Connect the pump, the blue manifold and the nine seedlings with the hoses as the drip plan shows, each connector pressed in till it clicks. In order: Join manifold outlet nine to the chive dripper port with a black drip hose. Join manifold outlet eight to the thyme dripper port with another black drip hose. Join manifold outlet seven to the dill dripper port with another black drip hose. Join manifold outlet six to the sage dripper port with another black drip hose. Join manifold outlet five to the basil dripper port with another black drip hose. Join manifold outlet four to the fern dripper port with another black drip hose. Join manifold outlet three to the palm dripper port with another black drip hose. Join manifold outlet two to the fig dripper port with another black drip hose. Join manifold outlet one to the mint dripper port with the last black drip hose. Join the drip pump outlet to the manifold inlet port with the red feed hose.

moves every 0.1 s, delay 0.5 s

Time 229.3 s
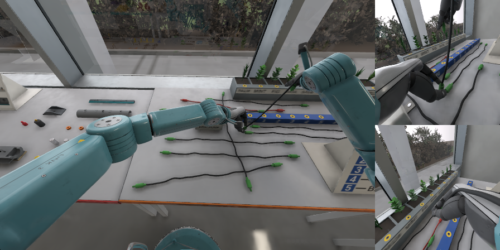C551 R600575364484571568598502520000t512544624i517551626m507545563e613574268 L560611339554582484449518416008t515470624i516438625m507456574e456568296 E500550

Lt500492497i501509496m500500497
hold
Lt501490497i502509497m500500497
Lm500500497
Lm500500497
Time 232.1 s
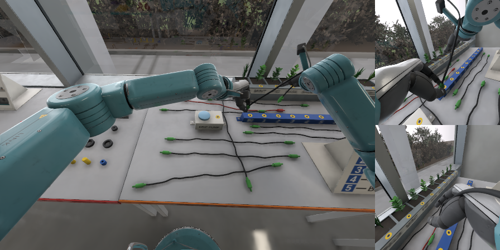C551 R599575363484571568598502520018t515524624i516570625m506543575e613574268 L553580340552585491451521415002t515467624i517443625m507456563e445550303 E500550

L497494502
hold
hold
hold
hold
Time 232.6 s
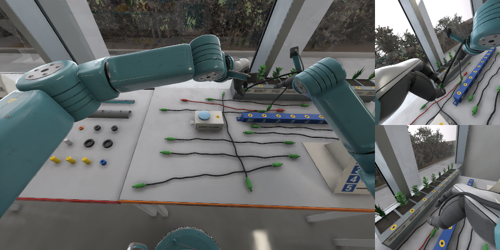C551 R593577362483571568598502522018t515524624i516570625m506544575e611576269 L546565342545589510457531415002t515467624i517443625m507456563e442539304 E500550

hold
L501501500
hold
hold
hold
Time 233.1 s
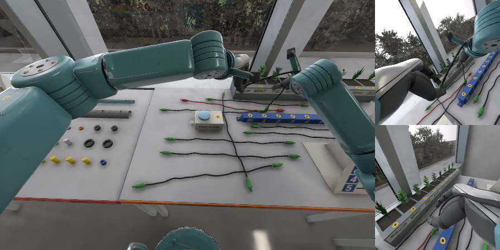C551 R592577362483571568597503522018t515524624i516570625m506544575e610576269 L545563343544589513458533415003t516467624i517443625m507455562e442538304 E500550

hold
R500497499e496501500 L500497499e501504499
R499489499e486505499 L500489499e504512496
R499480499e476504500 L500480499e508513492
R500474499e472500501 L500475499501500500500e510508489
R501473499e472495501 L500474500e511502489
R500477500e475492500 L500477500e510498489
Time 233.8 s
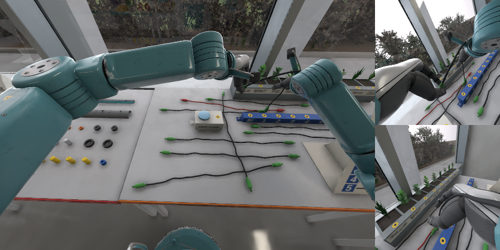C551 R592577362483571568597502522018t515524624i516570625m506544575e610576269 L545564343543589513458533415003t516467624i517443625m507455562e442539304 E500550

R500480501e476491499 L499479500e510495489
R500480501e475490499 L500480500e511495489
R500482501e473490499 L500482501500500500500e512497488
R500490501e471493497 L500489501e512500487
Re475500498 L500497502499500500500e510506490
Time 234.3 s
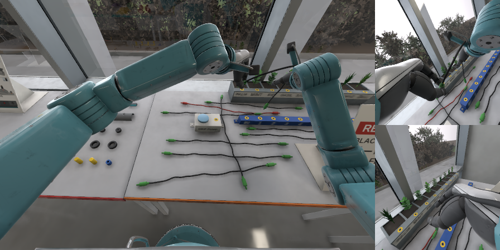C551 R592575366482571568597503523018t515524624i516570625m506544575e599586274 L545562347544589513458533416003t516467624i517443625m507455562e446552304 E500550

R499501500 L500501501e506506495
hold
hold
hold
hold
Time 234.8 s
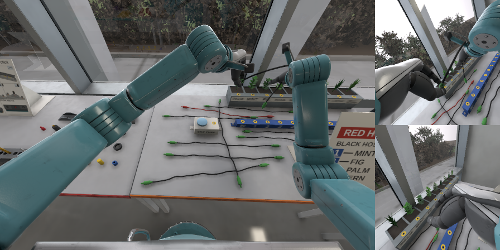C550 R592578370482571568597503523018t515524624i516570625m506544575e585592278 L545564352543589513457533416003t516467624i517443625m507455562e451561302 E500550

hold
B500499500
B501492496
Lt502490497i500508497 B502477489
B502462482
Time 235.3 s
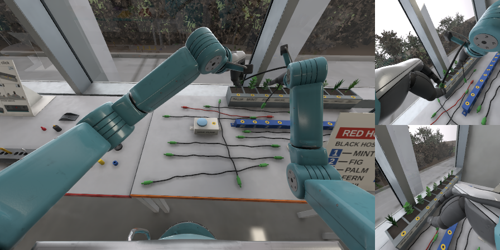C551 R592578370483571568597503522018t515524624i516570625m506544575e582593278 L545565352543589512458532415003t516467624i517443625m507455562e453563301 E500550

B503452477
B503450476
B503455478
B502466484
B501481491
hold
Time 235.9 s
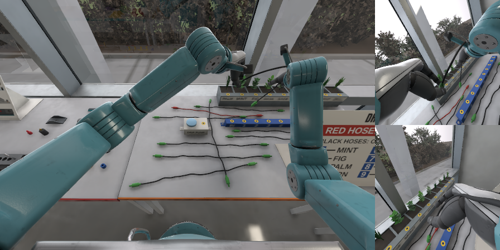C551 R592578370483571568598502522018t515524624i516570625m506544575e579592278 L545565352544589512457533416003t517467624i516443625m507455562e449563300 E500550

hold
Lt500491498
hold
hold
hold
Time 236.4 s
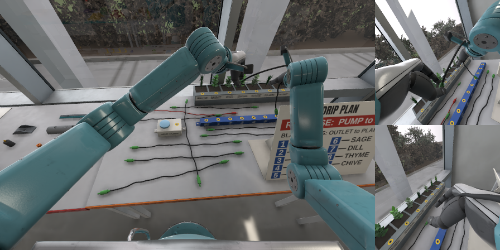C551 R592578370482571568597503522018t515524624i516570625m506544575e581592278 L545565352543589512457532415003t517466624i516443625m507455562e452563300 E500550

hold
hold
R493503500 L496488503505497503500e494486505
R484505500500499500500 L491476506510494505500e489470510
R479506501 L488469508512493507500e488460511
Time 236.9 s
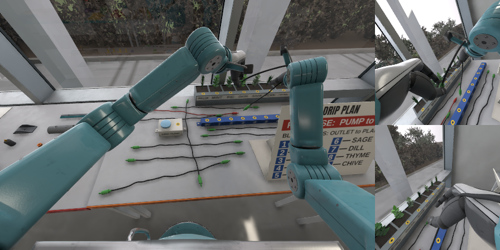C551 R592578370483571568597503522018t515524624i516570625m506544575e582592278 L545565352543589512458533416003t517466624i516442625m507455562e453563301 E500550

R479507502500498500500 L489468509512493507500e492460508
R479508503 L490467511513493507500e497465505
R478508504500499500500 L491466510513493507500e499467502
R477508505500499500500 L491465510513492507500e500465500
R477507505500498500500e495499502 L492465510513492507500e502462499
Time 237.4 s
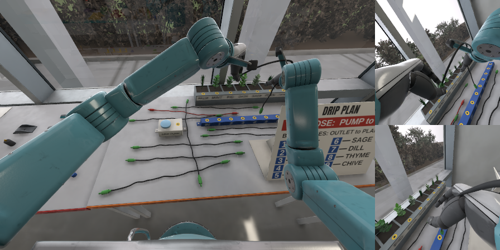C551 R588579371482571568597502523018t515524624i516570625m506544575e581593278 L542558354538589523461539417003t517466624i516442625m507455562e451557303 E500550

R477508505e500498503 L493467509513493507500t499491497e502461497
R478508505500499500500e498498503 L493469508513493507500e501460494
R477507505500499500500e497497504 L491471507513493507500e501461492
R477506505500498500500e499496505 L491473505512493507500e502465491
R479507505e497497505 L491475503512493507500e504474492
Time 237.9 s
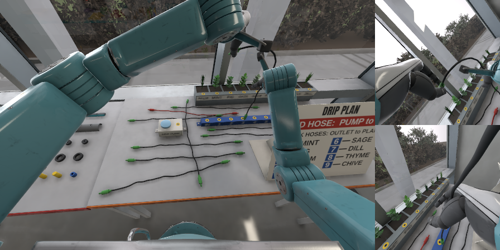C551 R576584373481571567597502525018t515524624i516570625m506544575e575595278 L537540360522585548466553422003t517466624i516442625m507455562e449538305 E500550

R479507505e497496505 L491478501513492507500e504483494
R478507505500499501500e499494506 L492481499513492507500e505488495
R480507504500498501500e501494506 L495481498513493506500t501497499i501504499e508489495
R485509503e502496503 L504480498510494505500
R492508502500499500500e502498501 L509482499507496504500t500501502i500498502m499501512
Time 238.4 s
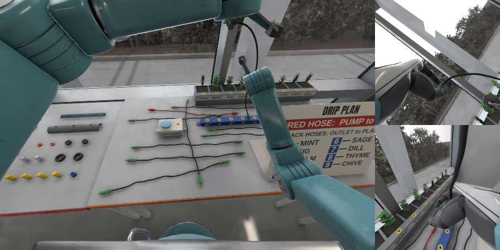C551 R564587375479572567596502528018t515524624i516570625m506544575e574593280 L532524365504573569468566432002t515466624i516442625m507455562e450517302 E500550

R497505501 Li499499502
L501498500t499500502i499500502
Lt500497500i500503500
L500500500t500495500
Lt501495498i501505498
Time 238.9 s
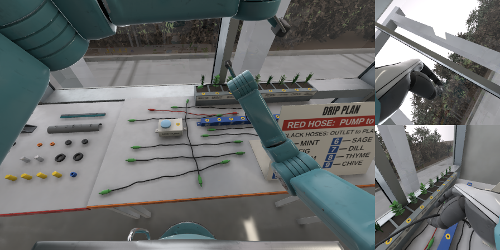C551 R554592378478571566596503529018t515524624i516570625m506544575e574591282 L530513365488556582468576443000t516461622i517449624m507455562e454510298 E500550

L500500500t500494498i501507498m500500497
Lt500496498i501506498
Lm500500497
Lm501500497
Lt500495499i500501499
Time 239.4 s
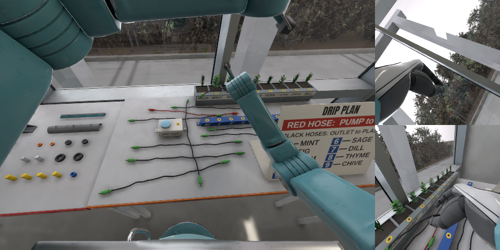C551 R553593378477571566595503530018t515524624i516570625m506544575e574591282 L530511365487555583467576444000t515460625i516448626m506456574e456509297 E500550

Lm500501500
Lm500500502
Lt500496499i500499500
Li500498500m500500502
Lm500500502
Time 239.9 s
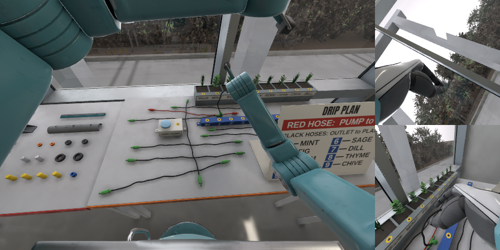C551 R553593378477571566595503530018t515524624i516570625m506544575e574591282 L530511365487555583467576444000t515462625i517451625m506456570e456509297 E500550

hold
Lt500497499
Lm500500501
hold
hold
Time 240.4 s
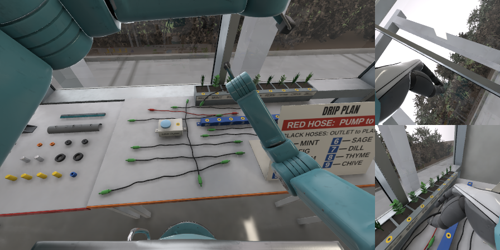C551 R553593378477571566595503530018t515524624i516570625m506544575e574591282 L530511365487555583467576444000t515462625i517450625m506456572e456509297 E500550

Lt500496499
hold
hold
Lt500497499
hold
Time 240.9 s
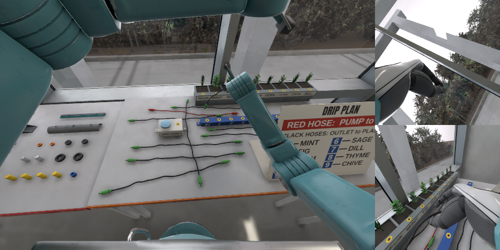C551 R553593378477571566595503530018t515524624i516570625m506544575e574591282 L530511365487555583467576444000t515462625i517450625m506456573e456509297 E500550

hold
hold
hold
hold
hold
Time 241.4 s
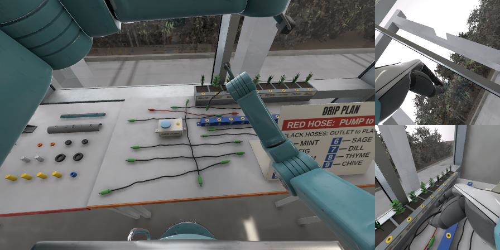C551 R553593378477571566595503530018t515524624i516570625m506544575e574591282 L530511365487555583467576444000t515462625i517450625m506456573e456509297 E500550

hold
Lm500500499
Li500498500
hold
hold
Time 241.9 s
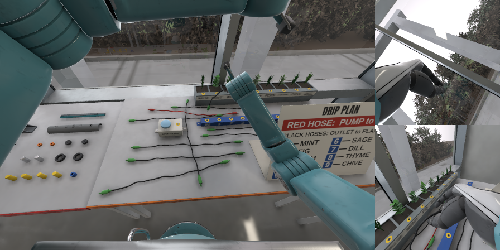C551 R553593378477571566595503530018t515524624i516570625m506544575e574591282 L530511365487555583467576444000t515462625i517450625m506456573e456509297 E500550

hold
Li500498500
hold
hold
hold
hold
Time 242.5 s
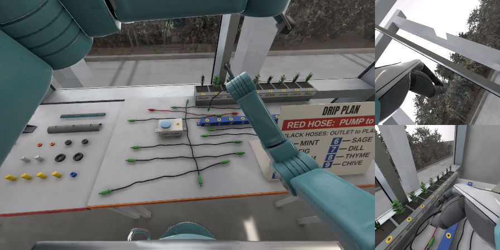C551 R553593378477571566595503530018t515524624i516570625m506544575e574591282 L530511365487555583467576444000t515462625i517450625m506456573e456509297 E500550

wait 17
L486503499499500498500
R499500500 L471507499497500496500t500500499i500495501
R498501500500499500500 L465516501495501493500t500509500i499486502m500500501
R497501500 L470526503493503491500t500516499i498479501m500500502e463513508
R498501500500499500500 L479535505492503489500t500516500i498477501
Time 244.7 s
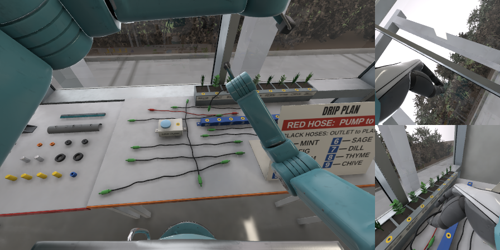C551 R553593378477571566595503530018t515524624i516570625m506544575e574591282 L530511365487555583467576444000t515462625i517450625m506456573e456509297 E500550

R496501499500498500500 L487540506490503488500t500510500i499486499
R496502499500498500500 L491542506490503487500t500503500i499495499
R496501500500498500500 L491542506490503488500e482527505
R496501500 L491542506490502488500e483525503
R496502500500499500500 L491543506489501488500e484526502
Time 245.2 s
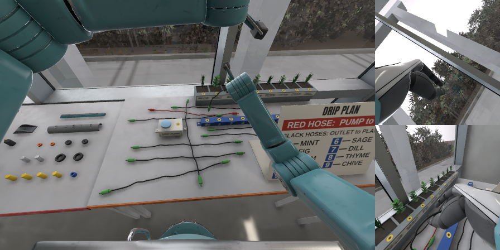C551 R553593378477571566595503531018t515524624i516570625m506544575e574591282 L518518365494561579473575440005t515469624i517441628m506456573e442513301 E500550

R496502500500498500500 L491543506489501488500e485528501
R496502500 L491542506490501489500e486528500
R496502499500499500500 L490542505490500489500t501499500e487528499
R496502499500499500500 L490543505490500489500e486527497
R496502500500498500500 L490542506490500489500
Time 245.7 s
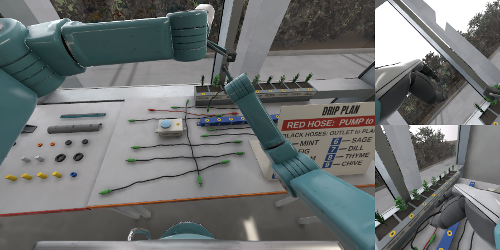C551 R551594378475571565594503533018t515524624i516570625m506544575e573592282 L513540368513573567486568428020t515478624i515428626m506456574e431527304 E500550

R496502500 L490542506489499489500
R496503500500498500500 L490543506489498489500
R496502500 L491543506490499489500e492524494
R496502500500499500500 L491543506490498489500e493522494
R495502500500499500500 L491543506490498489500e495523493
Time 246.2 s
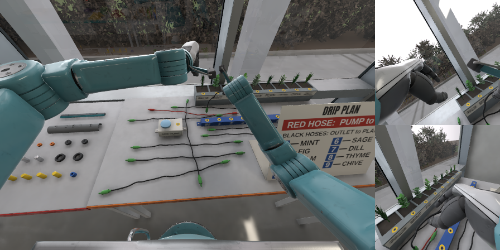C551 R549595377473572565593502536018t515524624i516570625m506544575e573592281 L509563370529580552498555416020t515477624i515428626m506456574e424542304 E500550

R496502500500498500500 L492544506490497489500e498524493
R496501500 L492543506490497489500e500522493
R496501500500499500500 L493543506490496489500
R496501501500499500500 L493538506491496490500
R498501501500499500500 L496524503494497494500
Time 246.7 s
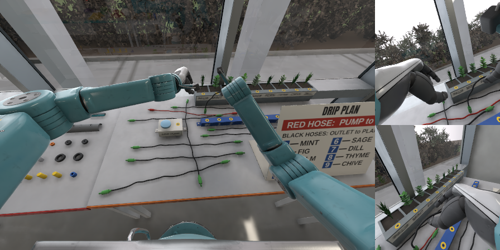C551 R546596377472572564592502538018t515524624i516570625m506544575e572593281 L504586373545581537510537407019t515477624i515428626m506456574e419555301 E500550

R499500500 L499509501498499498500
hold
hold
hold
hold
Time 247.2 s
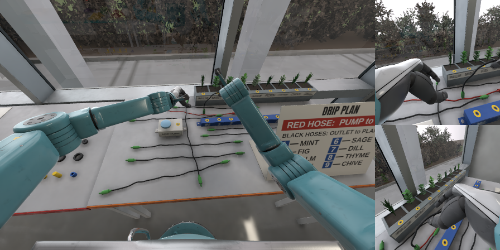C551 R544597378470572563591502541018t515524624i516570625m506544575e572593281 L501609376559577525521516404019t515477624i515428626m506456574e419567297 E500550

L500499500
hold
L499499501
hold
hold
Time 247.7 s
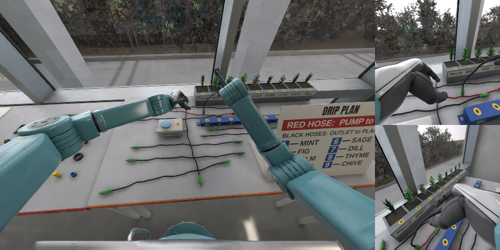C551 R544597378470572563591502541018t515524624i516570625m506544575e572593281 L501611376560576525522514403019t515477624i515428626m506456574e420569297 E500550

hold
B503503495
B511512481
B520522465
B525527456
B523525459
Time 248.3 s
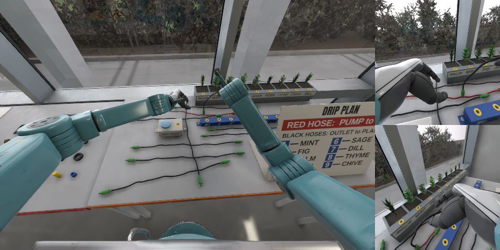C551 R544597378470572563591502541018t515524624i516570625m506544575e572593281 L501611376560576525522514403019t515477624i515428626m506456574e419568297 E500550

L501499499 B516517472
hold
hold
hold
hold
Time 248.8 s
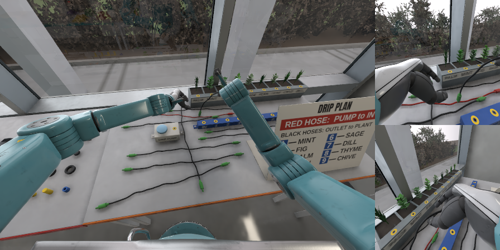C551 R544597377470572563591502541018t515524624i516570625m506544575e572593281 L501611376560576525522514403019t515477624i515428626m506456574e420568297 E500550

hold
hold
hold
hold
R498501500 L499514503497498497500
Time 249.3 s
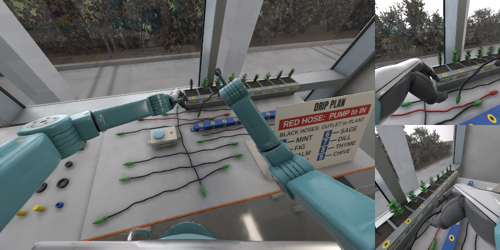C550 R544597378470571563591502541018t515524624i516570625m506544575e571593281 L501610376560576525522514403019t515477624i515428626m506456574e419568297 E500550

R497502500500499500500e504498502 L500528505494497494500
R497504501e505498501 L504535506494497492500
R498504501500499500500 L509534507495497493500
R497505500 L512531506496498495500
R498505500 L513524505497498497500
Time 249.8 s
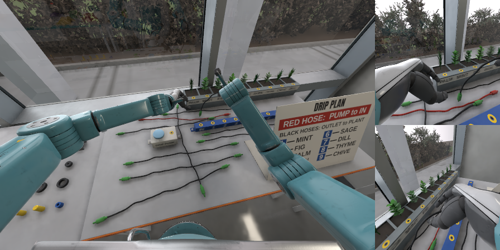C551 R544597378470572563591502541018t515524624i516570625m506544575e572593281 L501610376560576525522514403019t515477624i515428626m506456574e419568297 E500550

R499503500 L508513503
L503504501
L500500500500500500500
hold
hold
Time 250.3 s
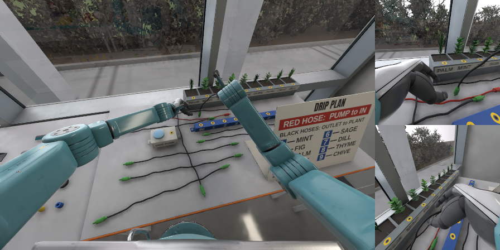C551 R542599378469572563591502542018t515524624i516570625m506544575e572592281 L504626379567571520527502404019t515477624i515428626m506456574e429576295 E500550

hold
hold
hold
hold
hold
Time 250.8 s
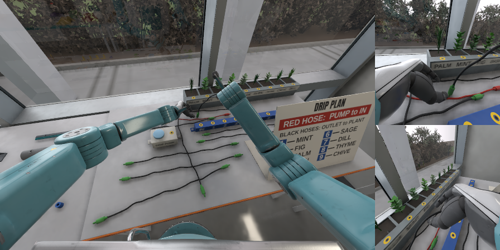C551 R542599378469572563591502542018t515524624i516570625m506544575e572593281 L506630380568571520528500404019t515477624i515428626m506456574e433577295 E500550

hold
hold
hold
hold
hold
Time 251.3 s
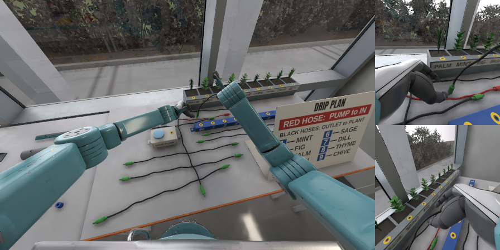C551 R542599378469572563591502542018t515524624i516570625m506544575e572593281 L506630380568571520528500404019t515477624i515428626m506456574e433577295 E500550

L506502501497500504500
L512503501495500509500
L516503501494500511500
L515503501494500511500
L513502502
